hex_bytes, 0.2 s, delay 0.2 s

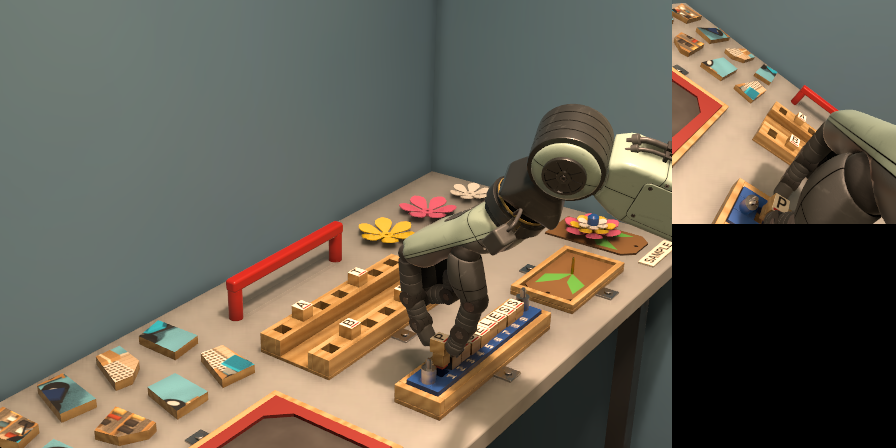R 110 596 1026, 0 100 0, -76 0 65, 5, tips 19 39 148, 21 71 150, 8 54 76, -13 52 67. Camera 670, 0 41 91, 100 0 0

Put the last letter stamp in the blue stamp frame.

7FF80684A800800800FFF800800800800800800800800800800800800
